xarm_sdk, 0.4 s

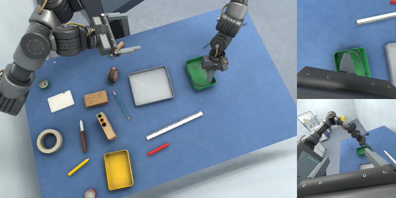R 359 -120 417, 20 89 -40, 95 -28 -16, 110. L 606 144 63, 36 -32 -87, -66 -75 0, 0. Base. Camera 716 -309 1061, -20 15 -97, 60 80 0
right.set_servo_cartesian([359.1, -119.6, 417.3, -158.7, -64.3, 54.0])
right.set_gripper_position(850)
left.set_servo_cartesian([606.0, 143.9, 63.2, 179.9, -29.0, -41.3])
left.set_gripper_position(0)
base.move(0.0, 0.0, 0.0)

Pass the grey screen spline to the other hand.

right.set_servo_cartesian([393.3, -102.7, 393.7, -162.7, -63.8, 58.1])
right.set_gripper_position(541)
left.set_servo_cartesian([606.0, 143.3, 99.0, 179.4, -30.0, -42.1])
